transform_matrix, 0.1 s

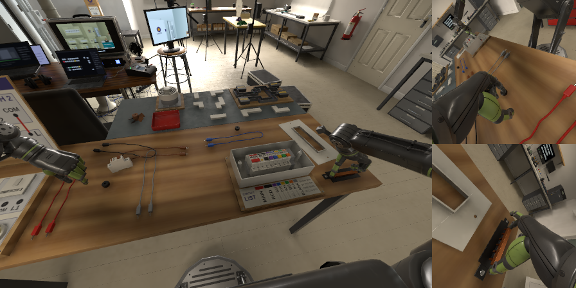R 368 -588 25, -27 -3 -96, 13 -99 -1, 96, tips 15 -10 123, 26 138 103, 3 109 126, -10 40 66, -21 39 60. L 456 429 76, 0 1 -100, 25 97 1, 28, tips 15 -17 124, 15 -77 125, 6 -44 74, -10 -40 66, -21 -39 60. Camera 102 -13 562, 68 -11 -73, -16 -99 0
right matrix: 0.956 0.126 -0.266 0.368 0.124 -0.992 -0.027 -0.588 -0.267 -0.008 -0.964 0.025; gripper: 0.096; thumb: 0.015 -0.010 0.123; index: 0.026 0.138 0.103; middle: 0.003 0.109 0.126; ring: -0.010 0.040 0.066; little: -0.021 0.039 0.060
left matrix: -0.968 0.250 0.002 0.456 0.250 0.968 0.008 0.429 0.000 0.008 -1.000 0.076; gripper: 0.028; thumb: 0.015 -0.017 0.124; index: 0.015 -0.077 0.125; middle: 0.006 -0.044 0.074; ring: -0.010 -0.040 0.066; little: -0.021 -0.039 0.060

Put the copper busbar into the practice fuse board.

right matrix: 0.956 0.126 -0.266 0.368 0.124 -0.992 -0.026 -0.588 -0.267 -0.008 -0.964 0.025; thumb: 0.014 -0.001 0.125; index: 0.025 0.138 0.103; middle: 0.003 0.092 0.128
left matrix: -0.968 0.250 0.001 0.456 0.250 0.968 0.008 0.429 0.001 0.008 -1.000 0.076; gripper: 0.029; middle: 0.006 -0.044 0.075; ring: -0.010 -0.041 0.066
